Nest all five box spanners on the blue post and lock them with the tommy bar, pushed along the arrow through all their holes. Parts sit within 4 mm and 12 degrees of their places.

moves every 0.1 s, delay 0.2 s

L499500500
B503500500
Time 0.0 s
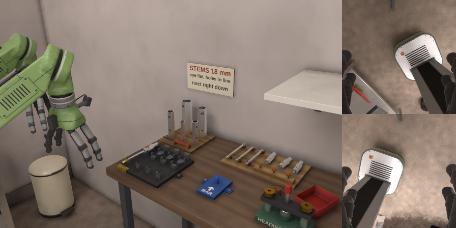C522 R433600430496599513589509455126t518426647i518574647m482574647r482426647e381566376 L389600487509599495523493403126t518574647i518426647m482426647r482574647e321566454

R499499499 B512501500
B524501500
B536502500
B545502501
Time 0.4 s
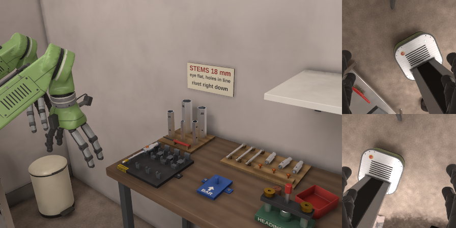C522 R434600431496599513589509455126t518426647i518574647m482574647r482426647e382566377 L390600488510599495523493403126t518574647i518426647m482426647r482574647e322567455

L505502504 B552503501
B556503501
R500500500 B557503500
B556502500
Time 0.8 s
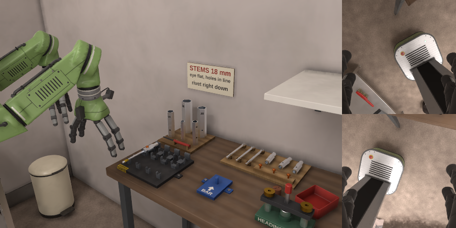C522 R448600446496599513589509455126t518426647i518574647m482574647r482426647e394566389 L404601503509599495523493403126t518574647i518426647m482426647r482574647e335567468

B551502500
B544502501
B535502501
B525501500
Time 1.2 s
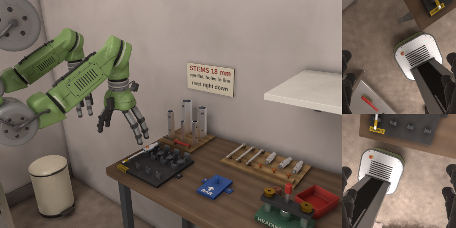C522 R464601462496599513589509455126t518426647i518574647m482574647r482426647e410566406 L419601520509599494523493403126t518574647i518426647m482426647r482574647e350566484

B513501500
hold
hold
hold
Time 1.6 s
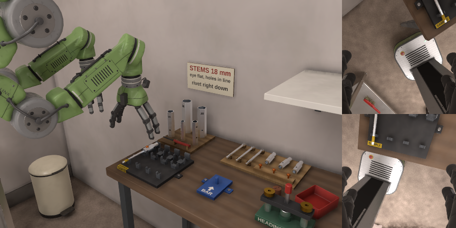C522 R470601469496599512589510455126t518426647i518574647m482574647r482426647e417566414 L426601527509599494523492403126t518574647i518426647m482426647r482574647e357566492

hold
hold
hold
hold
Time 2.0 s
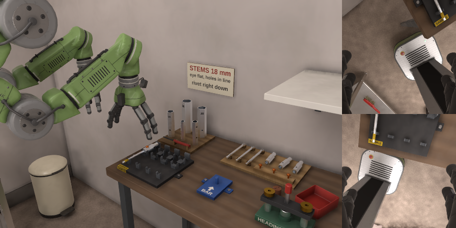C522 R469600468496599513589509455126t518426647i518574647m482574647r482426647e417566414 L424600525509599495523493403126t518574647i518426647m482426647r482574647e358566492

hold
hold
R504497507501500499500t500501500i500499500m500499500r500501500
R511494517502500499500t500507500i500494500m500494500r500506500
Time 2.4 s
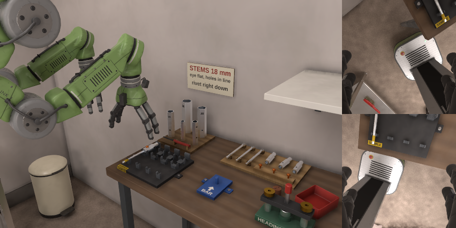C522 R470601469496599513589509455126t518426647i518574647m482574647r482426647e417566414 L425601526509599495523493403126t518574647i518426647m482426647r482574647e358566492

R518491530507500496500t500512500i500488500m500488500r500512500
R523489538511499494500t500511500i500489500m500489500r500511500
R526487542514499492500t500508499i500490499m500490499r500510499
R526486542515499491500t500506500i500496500m500496500r500504500
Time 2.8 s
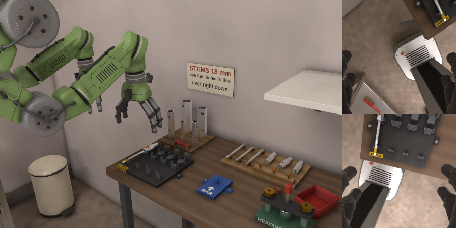C522 R475598478499598519589509456112t518436647i518564647m482564647r482436647e422567418 L425601526509599495523493403126t518574647i518426647m482426647r482574647e358566492

R525486542515500490500t500505500i500496500m500496500r500504500
R525485542516500490500t500498501i500494501m500494501r500506501
R526486543516499490500t500507501i500478500m500478500r500522500
R526487543516499489500t500501500i500500499m500500499r500500499
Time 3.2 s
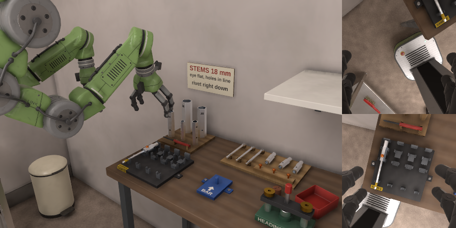C522 R486593496510592537591507458097t518444647i518557647m482557647r482443647e430572425 L425601526509599495523493403126t518574647i518426647m482426647r482574647e358566492

R526488542515500489500t500507500i500494500m500494500r500506500
R526488542515500489500t500498499i500510499m500510499r500490499
R525488541514500490500
R523490538513500491500
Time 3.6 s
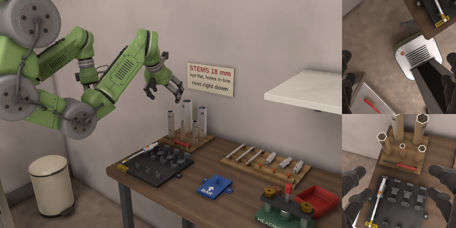C522 R497587514521580556592503460084t518448647i518548647m482548647r482452647e436576432 L425601526509599495523493403126t518574647i518426647m482426647r482574647e358566492

R518492531509500494500
R513495522505500496500
R507497511
R502499503
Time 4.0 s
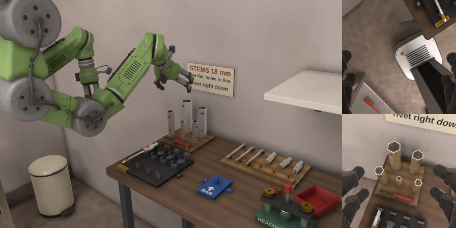C522 R506583529528569566592500461094t518445647i518555646m482555646r482445646e441578438 L425601526509599495523493403126t518574647i518426647m482426647r482574647e358566492

hold
hold
hold
hold
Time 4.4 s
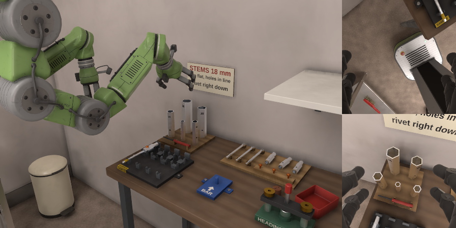C522 R507583531529568567592500461094t518445647i518555646m482555646r482445646e443577440 L425601526509599495523493403126t518574647i518426647m482426647r482574647e357566492

hold
R498499499
Re503512503
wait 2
R501509504499502501500t500505500i500496500m500496500r500504500
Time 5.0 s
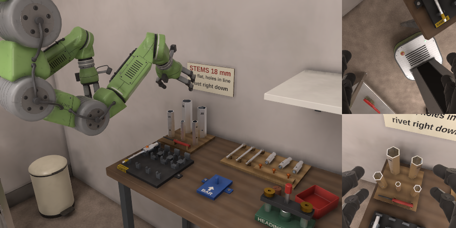C522 R507583531529568567592500461094t518445647i518555646m482555646r482445646e443578440 L425601526509599495523493403126t518574647i518426647m482426647r482574647e358566492

R503520509498505502500t500510500i500491500m500491500r500509500
R504531514495509503500t500513500i500487500m500487500r500513500
R506537518493513504500i500487500m500487500r500513500
R506542520492516505500i500487500m500487500r500513500
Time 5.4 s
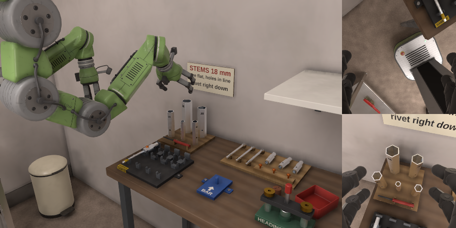C522 R507587533530570565591500458085t518450647i518551646m482551646r482449646e443579441 L425601526509599495523493403126t518574647i518426647m482426647r482574647e358566492

R506543519492517505500t500503500i500488500m500488500r500512500
R506542518492516505500t500504500i500488500m500488500r500512500
R506540515493514505500t500509500i500488500m500488500r500512500
R504534510495510504500t500512500i500495500m500495500r500505500
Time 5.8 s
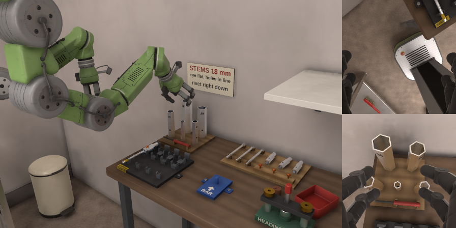C522 R510604540537578550580501440060t518459647i518535646m482535646r482465646e445578449 L425601526509599495523493403126t518574647i518426647m482426647r482574647e358566492

R502526505498506502500t500512500i500495500m500495500r500505500
R500514501t500502499i500496499m500496499r500504499
Rt500509497i500481495m500481495r500519495
R499499499t500504500i500499500m500499500r500501500
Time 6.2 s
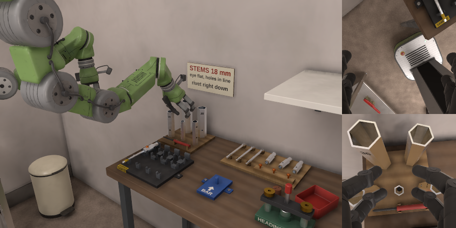C522 R513619545539584538570500429038t518471647i518526646m482526646r482474646e447576456 L425601526509599495523493403126t518574647i518426647m482426647r482574647e357566492

Rt500509499i500492498m500492498r500508498
Rt500499502i500508503m500508503r500492503e502505503
Rt500498501i500506502m500506502r500494502
R500503500
